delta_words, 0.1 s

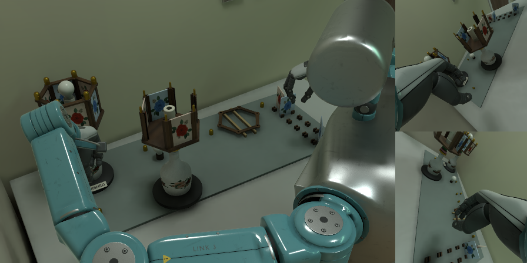R 273 717 1098, -8 100 1, -98 -8 20, 15, tips 15 32 124, 23 62 126, 7 62 125. L -257 615 693, 0 100 0, -2 0 -100, 34, tips 15 -22 124, 24 -71 125, 7 -71 125. Base. Camera 927, -3 60 80, 100 5 0

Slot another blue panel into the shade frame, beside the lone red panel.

R right 43 down 29 away 17 cw 1 open 1t500500500i500499500m500500500 L right 0 tipaway 0 close 1t500500500i500501500m500500500 B500500500
